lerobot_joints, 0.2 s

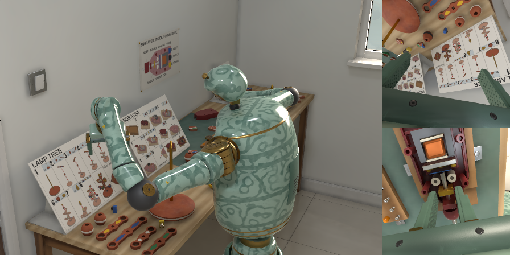R joints 103 115 -105 99 114 -91 -72, 246 -641 75, 0 0 -100, -99 12 0, 29. L joints 87 66 -31 107 159 -135 37, 456 319 375, 24 -43 -87, 87 49 -1, 110. Torso joints 246. Base. Camera -324 1668 1079, 31 -87 -38, -94 -34 1
{"right_j1.pos": 103.5, "right_j2.pos": 115.3, "right_j3.pos": -105.5, "right_j4.pos": 98.7, "right_j5.pos": 114.1, "right_j6.pos": -91.2, "right_j7.pos": -71.9, "right_grip.pos": 26, "left_j1.pos": 86.6, "left_j2.pos": 66.1, "left_j3.pos": -31.1, "left_j4.pos": 107.2, "left_j5.pos": 159.2, "left_j6.pos": -135.2, "left_j7.pos": 37.0, "left_grip.pos": 100, "t1.pos": 246.0, "forward.pos": 0.0, "left.pos": 0.0, "turn_left.pos": 0.0}

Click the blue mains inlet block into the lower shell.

{"right_j1.pos": 102.1, "right_j2.pos": 115.8, "right_j3.pos": -101.4, "right_j4.pos": 99.4, "right_j5.pos": 116.5, "right_j6.pos": -94.8, "right_j7.pos": -70.5, "right_grip.pos": 26, "left_j1.pos": 86.6, "left_j2.pos": 66.1, "left_j3.pos": -31.1, "left_j4.pos": 107.2, "left_j5.pos": 159.1, "left_j6.pos": -135.2, "left_j7.pos": 37.0, "left_grip.pos": 100, "t1.pos": 246.0, "forward.pos": 0.0, "left.pos": 0.1, "turn_left.pos": 0.0}
